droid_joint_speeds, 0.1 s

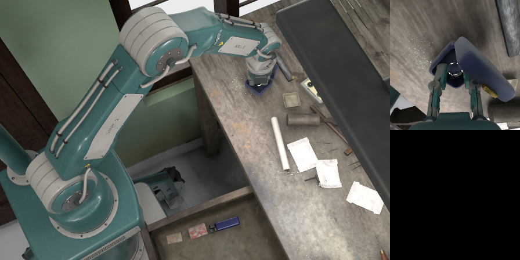R joints -6 43 98 5 37 -58, 554 68 27, 3 6 -100, 86 -50 0, 21. Camera 128 -508 1312, 15 39 -91, 86 -51 -7

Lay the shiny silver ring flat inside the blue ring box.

[0.00, 0.04, 0.02, 0.01, -0.06, -0.01, 0.81]
